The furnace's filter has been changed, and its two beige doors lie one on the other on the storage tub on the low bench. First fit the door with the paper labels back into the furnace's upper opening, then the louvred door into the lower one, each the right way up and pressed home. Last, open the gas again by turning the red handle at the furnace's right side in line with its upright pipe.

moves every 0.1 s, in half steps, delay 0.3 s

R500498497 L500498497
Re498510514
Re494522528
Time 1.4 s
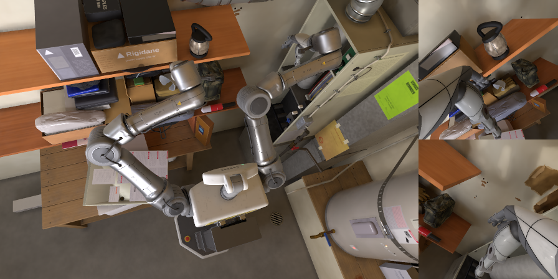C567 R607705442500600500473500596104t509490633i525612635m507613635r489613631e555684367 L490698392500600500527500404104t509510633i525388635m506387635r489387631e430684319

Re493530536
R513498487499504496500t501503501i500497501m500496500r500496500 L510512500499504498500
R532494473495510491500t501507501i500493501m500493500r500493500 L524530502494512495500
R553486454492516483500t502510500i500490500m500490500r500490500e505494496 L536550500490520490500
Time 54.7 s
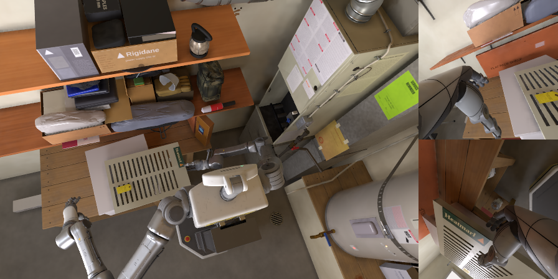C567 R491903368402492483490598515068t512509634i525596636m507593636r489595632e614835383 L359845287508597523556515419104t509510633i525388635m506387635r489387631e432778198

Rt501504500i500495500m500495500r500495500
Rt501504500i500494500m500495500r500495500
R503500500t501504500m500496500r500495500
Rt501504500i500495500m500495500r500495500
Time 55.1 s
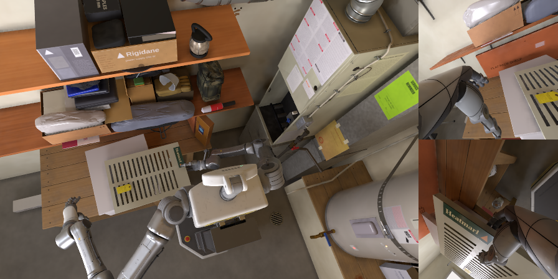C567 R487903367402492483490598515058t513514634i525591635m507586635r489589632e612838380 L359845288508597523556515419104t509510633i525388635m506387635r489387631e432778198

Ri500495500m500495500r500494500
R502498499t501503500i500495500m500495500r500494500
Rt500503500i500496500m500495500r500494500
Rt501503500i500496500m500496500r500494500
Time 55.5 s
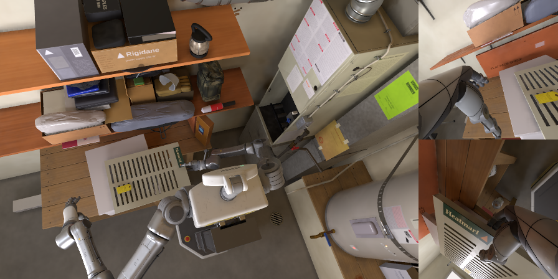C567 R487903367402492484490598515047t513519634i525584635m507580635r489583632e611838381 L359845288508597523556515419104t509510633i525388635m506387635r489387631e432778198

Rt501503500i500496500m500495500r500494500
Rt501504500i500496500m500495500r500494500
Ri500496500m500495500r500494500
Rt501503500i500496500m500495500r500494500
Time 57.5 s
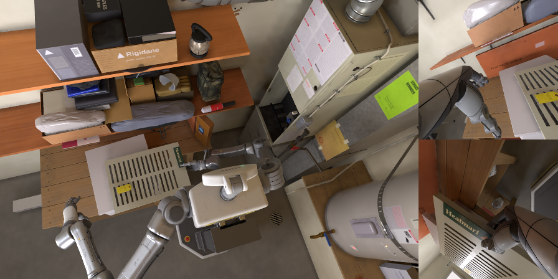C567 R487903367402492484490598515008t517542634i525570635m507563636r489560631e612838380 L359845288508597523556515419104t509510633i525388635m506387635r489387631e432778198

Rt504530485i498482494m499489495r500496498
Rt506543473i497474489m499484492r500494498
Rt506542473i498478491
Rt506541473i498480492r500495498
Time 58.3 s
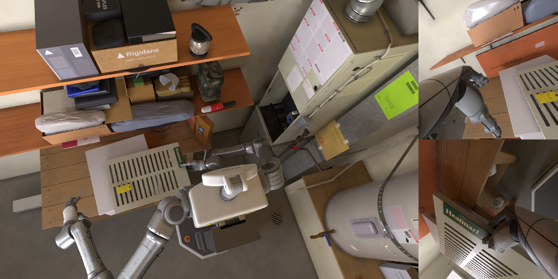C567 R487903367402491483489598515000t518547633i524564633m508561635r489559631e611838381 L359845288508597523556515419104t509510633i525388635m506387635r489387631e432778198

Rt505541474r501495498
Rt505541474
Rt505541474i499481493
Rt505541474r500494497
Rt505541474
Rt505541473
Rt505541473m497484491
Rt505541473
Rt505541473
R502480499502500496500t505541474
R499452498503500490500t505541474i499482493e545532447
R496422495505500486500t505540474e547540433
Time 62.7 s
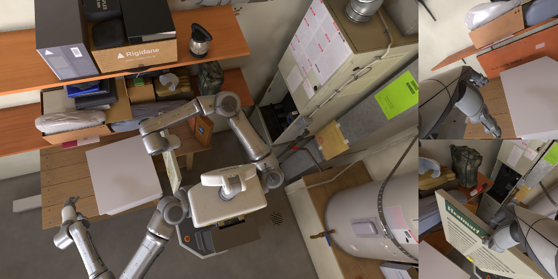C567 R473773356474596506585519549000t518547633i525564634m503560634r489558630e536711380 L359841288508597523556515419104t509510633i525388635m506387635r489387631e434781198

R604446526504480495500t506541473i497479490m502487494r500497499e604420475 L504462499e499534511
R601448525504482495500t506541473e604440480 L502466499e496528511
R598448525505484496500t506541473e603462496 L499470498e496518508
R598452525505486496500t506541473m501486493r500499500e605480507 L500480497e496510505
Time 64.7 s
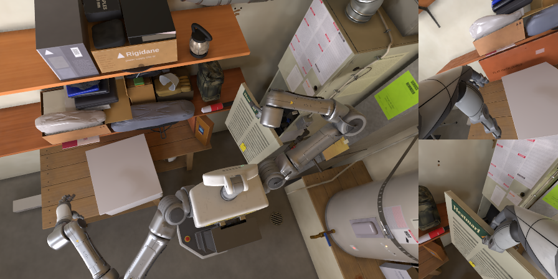C567 R580743386477597512569507572000t518547633i520564633m504560635r488555629e656702362 L359827288508597523556515419104t509510633i525388635m506387635r489387631e436793200

R606494526507512499500t505541473
R606494529507512499500t505541473
R605494530507510499500t505541473
R601494538508510501500t505541473
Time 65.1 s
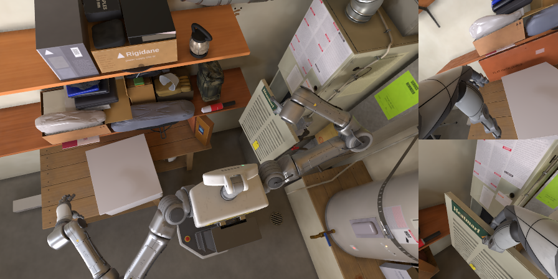C567 R600744393477596515573507568000t518547633i520564633m504559634r488555629e673719351 L359827288508597523556515419104t509510633i525388635m506387635r489387631e435793200

R592492550511512501500t505541473
R567492567516514501500t505541473
R535492584520512502500t505541473
R505492598522510503500t505541473i502479491
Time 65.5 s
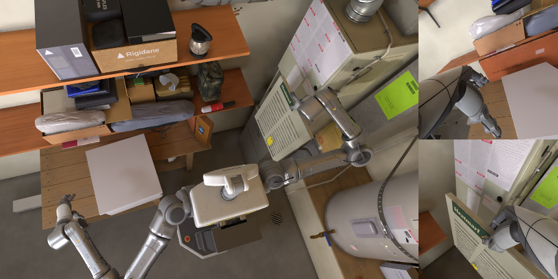C567 R625746401477595520579506562000t518547633i520564633m504559634r489555629e683734340 L360827288508597523556515419104t509510633i525388635m506387635r489387631e435793200

R484490603524510504500t505541473
R473490605526510505500t505542473i500480491 L498502497
R471490603526508505500t505542473i498482493m501488494r500499500
R472490601526508505500t505542472i498484493r500496499
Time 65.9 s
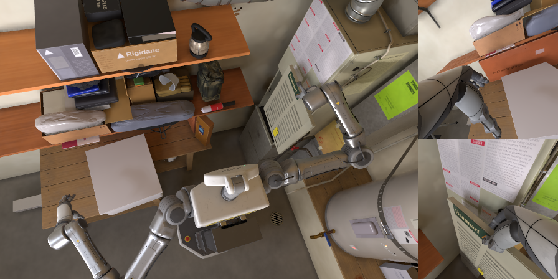C567 R632747420477592532583501556000t518547633i523564633m504559634r489555629e683736339 L360827288507597523556515419104t509510633i525388635m506387635r489387631e435793200

R472488595526508505500t505542472i499483493
R476488577524506504500t505542472r500499500
R482488555517506502500t505542472
R489486531513504500500t505542472
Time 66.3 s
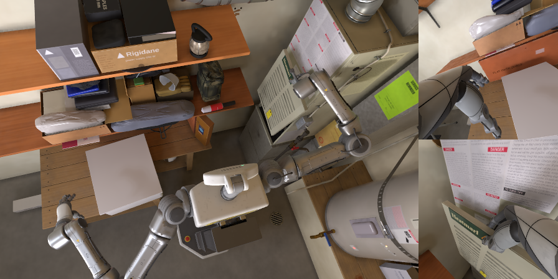C567 R627748441476586545586497551000t518546633i524564634m505559634r488555629e679729348 L360827288507597523556515419104t509510633i525388635m506387635r489387631e436793200

R493484511t505542472
Rt505542472
Rt505542472
Rt505542472
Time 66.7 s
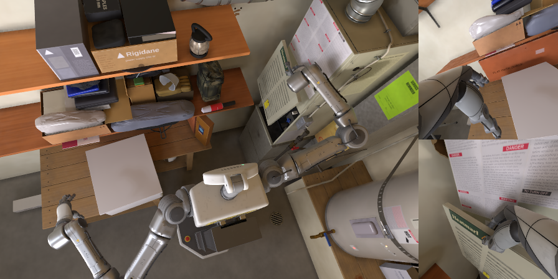C567 R624748455476581554588494547000t518546633i524564633m505559634r488556630e674726355 L360827288507597523556515419104t509510633i525388635m506387635r489387631e436793200

R496488495506500498500t505542472
Rt506542472
Rt506543472m501489495
Rt506543472
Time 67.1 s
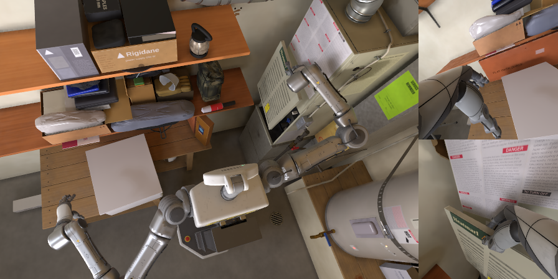C567 R624748455476580555588494547000t518546633i524564634m505559634r488555630e674725356 L360827288507597523556515419104t509510633i525388635m506387635r489387631e436793200

Rt506542472m501488495 L499502496
R499496493t506542472m500487494e500502497 L499508496e498508501
R499508493504500499500t506542472e500514497 L499520496e498520501
R499520493t506542472e499530498 L499532496e498532501
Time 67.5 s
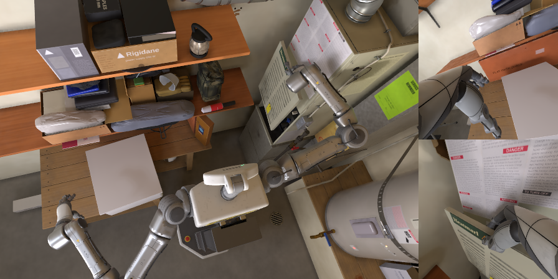C567 R624748455477580555588493547000t518546633i524564634m506560634r488556630e674725356 L360827288507597523556515419104t509510633i525388635m506387635r489387631e436793200

R499530493t506542472e500540500 L498540497e498540501
R499540493t506542472m500488494e500542500 L498548497e500544500
R499540493t506542472e500540500 L499548496e500544500
R499532493t506543472m501488495e500540500 L499544496e500542500
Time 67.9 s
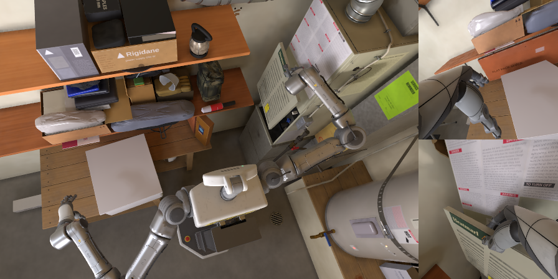C567 R623753455476579556588493547000t518546633i524564634m505560634r488556630e674729355 L360833288508597523556515419104t509510633i525388635m506387635r489387631e436797200

R499526493t506543472m501489495r501498499e500538500 L499540496e500540500
R499526493t506543472e500538500 L499538496e500538500
R499526493t506542472m500487494e500538500 L499538496e500538500
R499526493t506542472r500497498e500536500 L499536496e498536501
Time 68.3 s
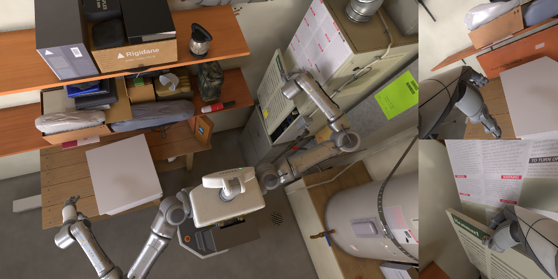C567 R623763455476579556588493547000t518546633i524564634m505560634r488555630e674738355 L360842288507597523556515419104t509510633i525388635m506387635r489387631e436806200

R499524493t507542472e499534498 L499536496e498536501
R499524493t507543472e497536500 L499536496e497536500
R499530493t507543472r500495498e498542501 L498542497e498542501
R499530493t507543472e498542501 L499542498e498542501
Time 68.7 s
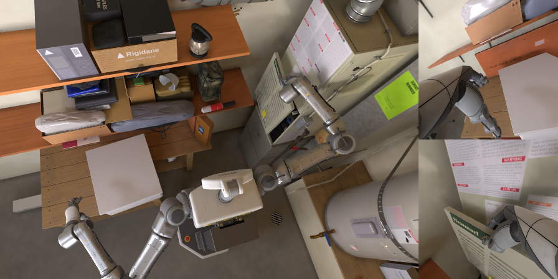C567 R623771455476579556588493547000t518546633i524564634m506560634r489556629e674746355 L360850288508597523556515419104t509510633i525388635m506387635r489387631e436814200

R501530494t507543472e500540500 L500540497e500540500
R501528494t507543471r500498499e500538500 L499538496e500538500
R499526493t507543471e500536500 L499538496e500538500
R499524493t507543472e500536500 L499536496e500538500
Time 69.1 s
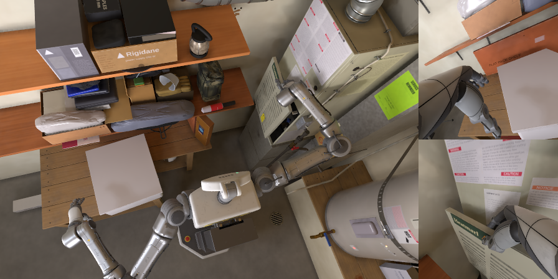C567 R623779455476579556588493547000t518546633i524564634m506559634r489555629e674754355 L360858288507597523556515419104t509510633i525388635m506387635r489387631e436823200

R499524493t507543472r500496498e498536501 L499534496e500536500
R499526493t507543472e498536501 L498536497e497534500
R499524493t508543472e497536500 L499536498e497536500
R498518494t508543472e498538501 L500530497e497536500
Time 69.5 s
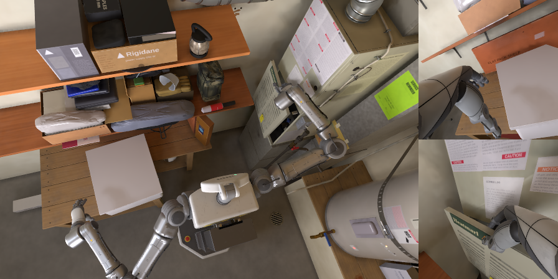C567 R624788455476579556588493547000t518546633i524564634m506560634r489556629e674763355 L360867288507597523556515419104t509510633i525388635m506387635r489387631e436831200

R499508493t508543471r500496498e498528501 L499520496e499526498
R501498494t508543471e498512501 Le499512498
Rt508543471
R499490493t508543471
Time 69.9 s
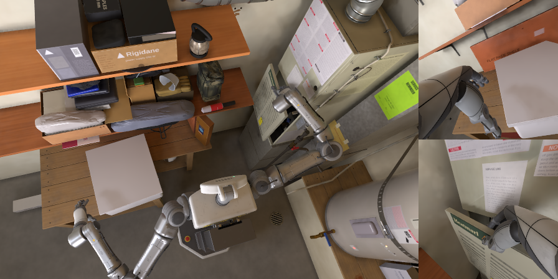C567 R623795455476579556588493547000t518546633i524564634m506560634r489555629e674771356 L360874288508597523556515419104t509510633i525388635m506387635r489387631e436839200

Rt508543471
Rt508543471
Rt508543471
hold
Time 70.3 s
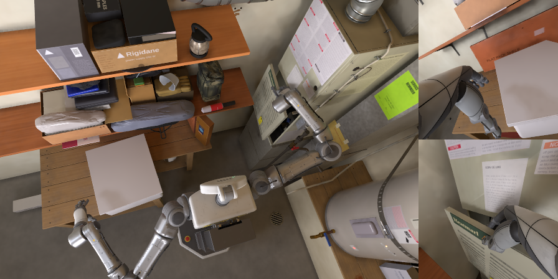C567 R624795455476579556588493547000t518546633i524564634m506560634r489555629e674772356 L360874288507597523556515419104t509510633i525388635m506387635r489387631e436840200

hold
hold
hold
hold
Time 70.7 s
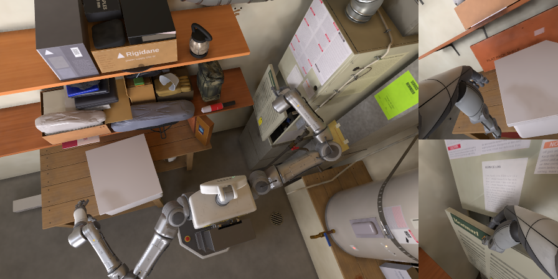C567 R624795455476579556588493547000t518546633i524564634m506560634r489555629e674772355 L360875288507597523556515419104t509510633i525388635m506387635r489387631e436840200

hold
hold
hold
hold
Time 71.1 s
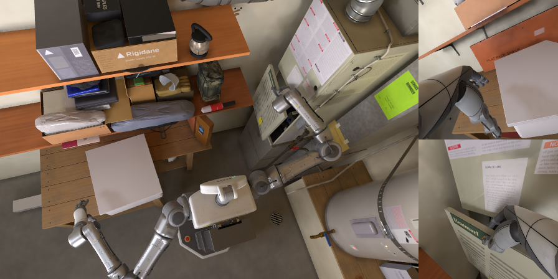C567 R624795455476579556588493547000t518546633i524564634m506560634r489555629e674772355 L360875288507597523556515419104t509510633i525388635m506387635r489387631e436840200

hold
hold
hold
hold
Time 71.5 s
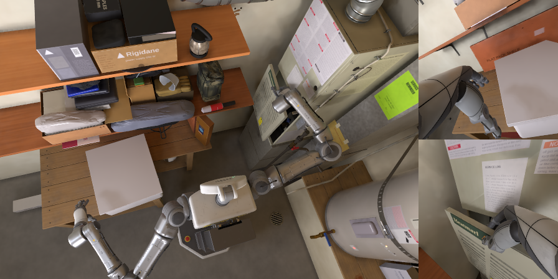C567 R624795455476579556588493547000t518546633i524564634m506560634r489555629e674772355 L360875288507597523556515419104t509510633i525388635m506387635r489387631e436840200

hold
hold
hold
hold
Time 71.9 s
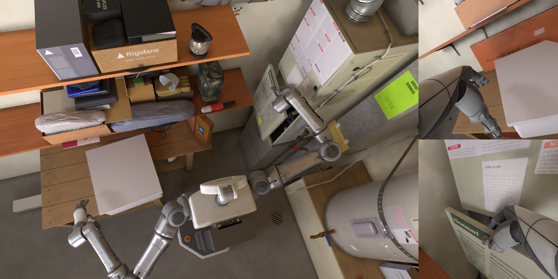C567 R624795455476579556588493547000t518546633i524564634m506560634r489555629e674772355 L360875288507597523556515419104t509510633i525388635m506387635r489387631e436840200

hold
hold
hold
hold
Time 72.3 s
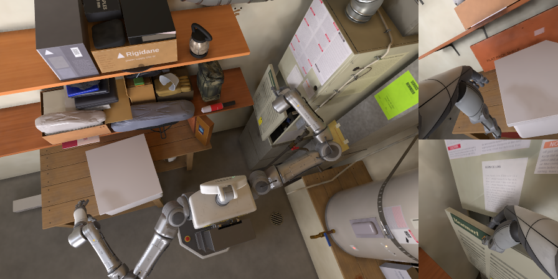C567 R624795455476579556588493547000t518546633i524564634m506560634r489555629e674772355 L360875288507597523556515419104t509510633i525388635m506387635r489387631e436840200

R499490488501498494500
R498492481500496490500
R497494477500494490500
R497494477497494490500
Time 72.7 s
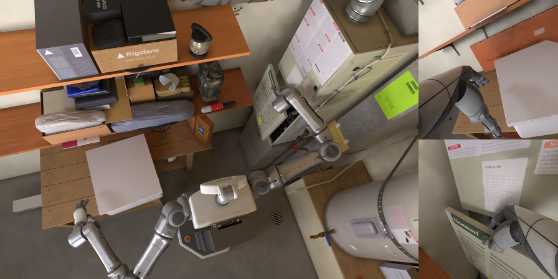C567 R624795455477580556588493547000t518546633i524564634m506560634r489555629e674772355 L360875288507597523556515419104t509510633i525388635m506387635r489387631e436840200

R497494480497496490500
R495494481499496488500
R495494481499496488500
R498492481498496491500t510544470i499482493r500495498
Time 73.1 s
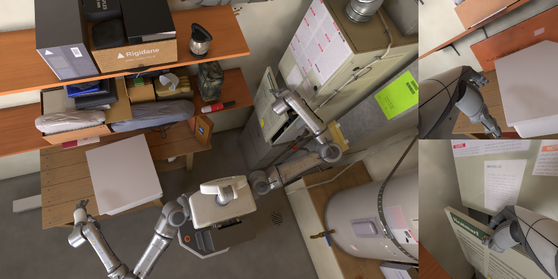C567 R623796452480583552586489551000t518546633i524564634m506560634r489555629e675773354 L360875288507597523556515419104t509510633i525388635m506387635r489387631e436840200

hold
R499490493502498496500
Rr500496498
hold
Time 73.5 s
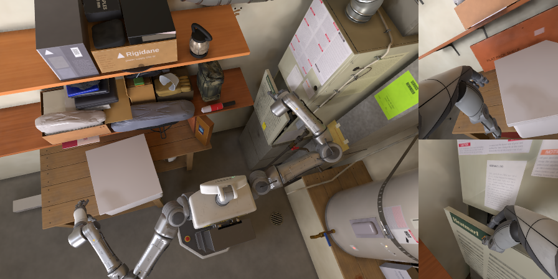C567 R623797449483585550584486553000t518546633i524565634m506559634r489555629e675773354 L360875288508597523556515419104t509510633i525388635m506387635r489387631e436840200

R499488493
hold
R498488491
R497486490
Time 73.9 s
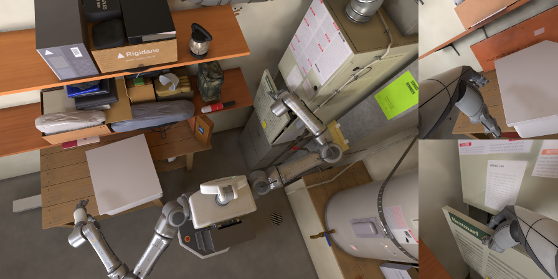C567 R623797449482585550583486554000t518546633i525565634m506559634r489556630e675773354 L360875288507597523556515419104t509510633i525388635m506387635r489387631e436840200

R497486490
hold
hold
hold
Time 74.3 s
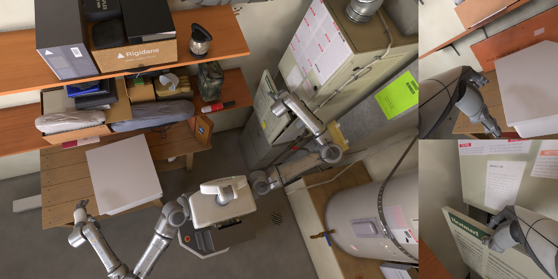C567 R623797448482585550583486554000t518546633i525565634m506559634r489556630e675773354 L360875288507597523556515419104t509510633i525388635m506387635r489387631e436840200

Rt511544470
Rt511544470
Rt511544470r501495497
Rt511544470
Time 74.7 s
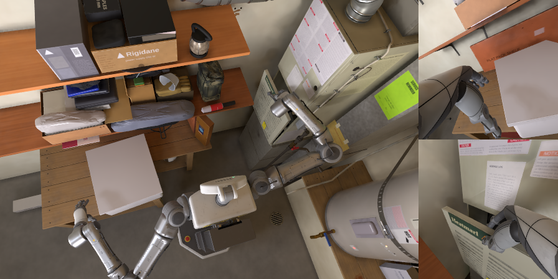C567 R623797448482585550583486554000t518546633i525565634m506559634r489556630e675773354 L360875288508597523556515419104t509510633i525388635m506387635r489387631e436840200

Rt512544470r500494497
Rt512544470
Rt512544470r500494497
Rt512544470
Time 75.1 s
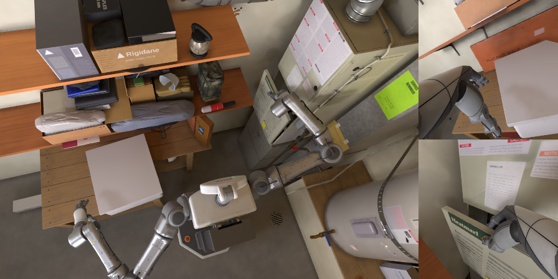C567 R623797448482585550583486554000t518546633i525565634m506559634r489556629e675773354 L360875288507597523556515419104t509510633i525388635m506387635r489387631e436840200

Rt512544470r500494497
Rt512544470
Rt512544470
Rt512544470
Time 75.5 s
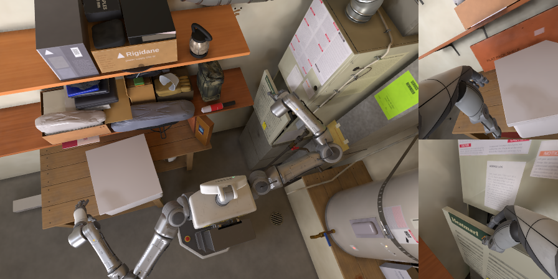C567 R623797448482585550583486554000t518546633i525565634m506559634r489556629e675773354 L360875288507597523556515419104t509510633i525388635m506387635r489387631e436840200

Rt512544470
Rt512544470
Rt512544470
Rt512544470
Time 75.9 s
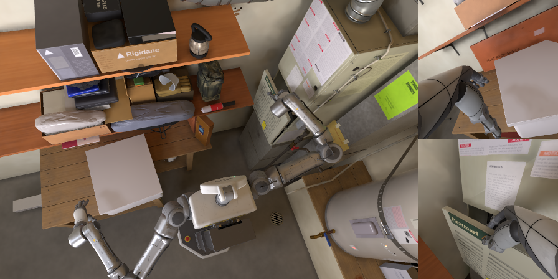C567 R623797448482585550583486554000t518546633i525565634m506559634r489556629e675773354 L360875288507597523556515419104t509510633i525388635m506387635r489387631e436840200

Rt513544470
Rt513544470
Rt513544470
Rt513544470
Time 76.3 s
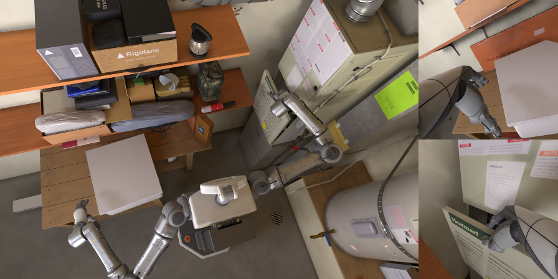C567 R623797448482585550583486554000t518546633i525565634m506559634r489555629e675773354 L360875288507597523556515419104t509510633i525388635m506387635r489387631e436840200

Rt513544469r500493496
Rt513544469
Rt513544469
R502492496502504496500t513544469
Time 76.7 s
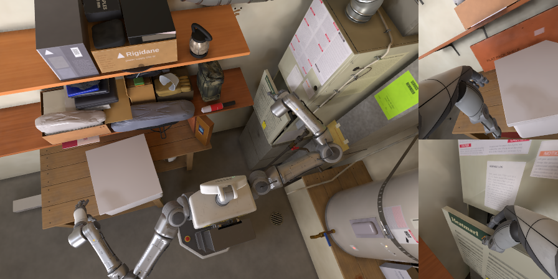C567 R623797448482585550583486554000t518546633i525565634m506559634r489556629e675773354 L360875288508597523556515419104t509510633i525388635m506387635r489387631e436840200

R506494498502506496500t513544469
R504494499502506496500t513544469
R506494498503506498500t513544469
R512492499t513544469
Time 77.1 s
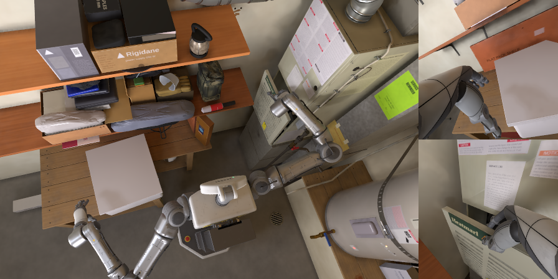C567 R623797448484585550584486552000t518546633i525565634m506559634r488555629e675773354 L360875288507597523556515419104t509510633i525388635m506387635r489387631e436840200

R516492498502502496500t513544469
R517490499t513544469
R517490499t513544469
R516492498t513544469
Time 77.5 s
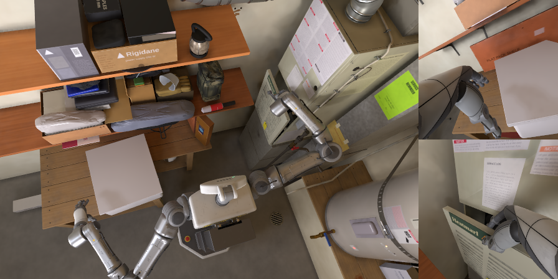C567 R625798449485585550586486549000t518546633i525565634m506559634r488555629e675773355 L360875288508597523556515419104t509510633i525388635m506387635r489387631e436840200

R513496497t513544469
R508500497t513544469
R502504496t513544469
R498502497t513544469r501494497
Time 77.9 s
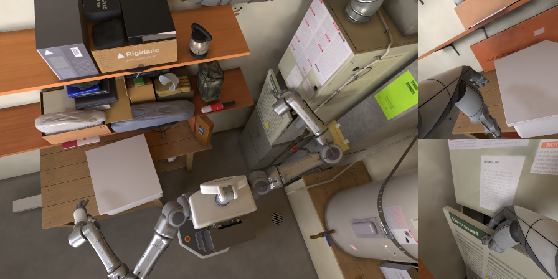C567 R629799451486585550586486549000t518546633i525565634m506559634r488555629e676774353 L360875288508597523556515419104t509510633i525388635m506387635r489387631e436840200

R496500501t513544470
R496502505t513544470
R499502506t513544469r500495497
R499502506t513544469
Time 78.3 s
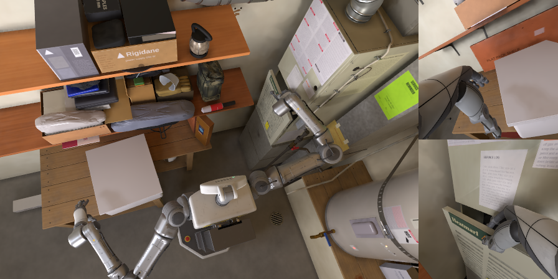C567 R629801451486585550586485549000t518547633i525565634m506559634r489555629e676775353 L359875288508597523556515419104t509510633i525388635m506387635r489387631e436840200

R499502506t513544470
R501504507t513544470r500496498
R499504506t513544469
R501502502t513544469
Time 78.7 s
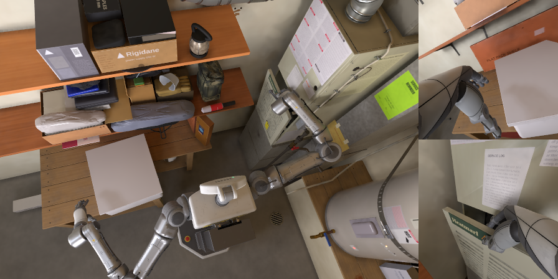C567 R628802454486585550586485549000t518547633i525565634m506559634r489555628e675774355 L359875288508597523556515419104t509510633i525388635m506387635r489387631e436840200

Rt513544470
Rt513544470
Rt513544470
Rt513544469
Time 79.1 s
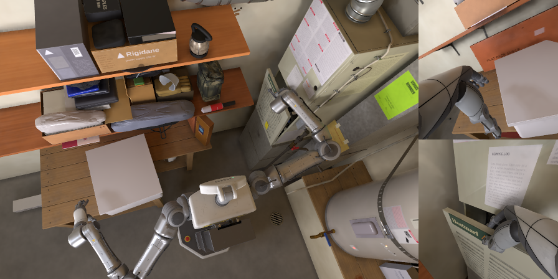C567 R627802456486585550586485549000t518547633i525565634m506559634r489555628e674773357 L359875288508597523556515419104t509510633i525388635m506387635r489387631e436840200

Rt513544469
Rt513544470
Rt513544470
Rt513544470
Rt513544470
Rt513544470
Rt513544470
Rt513544470
Rt513544470
Rt513544470
Rt513544470
Rt513544470
Rt513544470
Rt513544470
Rt513544470
Rt513544470
Rt513544470
Rt513544470
Rt513544470
Rt513544470
Rt513544470
Rt513544470
Rt513544470r500497499
R505506496501500502500t507525488i499490497m500493497r500498499
R506502501502500499500t500499500i500499500m500499500r500499500
R506500501502502496500i500501500m500501500r500501500
R503500498502502496500
R499500496502500496500t500502499m500502500r500502500
